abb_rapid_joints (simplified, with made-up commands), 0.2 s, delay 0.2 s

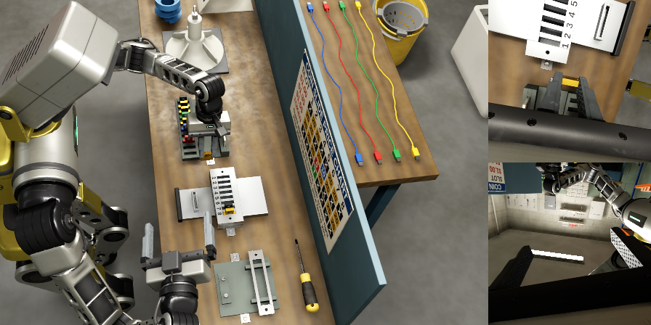R joints 20 32 38 119 -51 103 -45, 300 -255 1195, 11 99 -7, -94 8 -33, 110. L joints 48 29 -50 105 -111 99 -32, 414 81 917, -5 -29 -96, -100 2 5, 21. Torso joints 435. Base. Camera 269 -711 2166, 16 51 -85, 98 -18 8
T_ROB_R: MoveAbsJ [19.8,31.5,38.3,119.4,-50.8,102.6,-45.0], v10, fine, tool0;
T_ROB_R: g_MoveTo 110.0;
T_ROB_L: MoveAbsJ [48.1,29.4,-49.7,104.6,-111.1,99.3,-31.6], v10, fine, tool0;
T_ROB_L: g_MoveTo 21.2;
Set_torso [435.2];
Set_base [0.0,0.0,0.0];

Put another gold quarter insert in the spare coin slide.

T_ROB_L: MoveAbsJ [55.5,11.0,-56.4,87.0,-117.4,100.0,-28.5], v400, fine, tool0;
T_ROB_L: g_MoveTo 0.0;
Set_base [-0.1,0.0,0.0];
